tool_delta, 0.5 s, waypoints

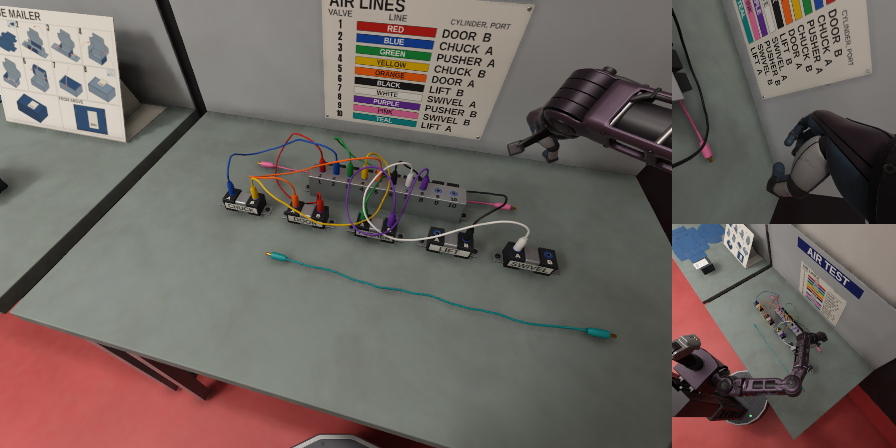R 379 355 476, 49 87 7, -1 -8 100, 15, tips 14 20 91, 14 59 91, 5 36 63, -8 33 55, -18 32 50. Base. Head 0 50. Camera 530, 0 77 64, 100 0 0

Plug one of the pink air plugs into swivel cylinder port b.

R566506622517505515500t500500500i500501500m500500500r500500500l501500499 B500500500 E501500
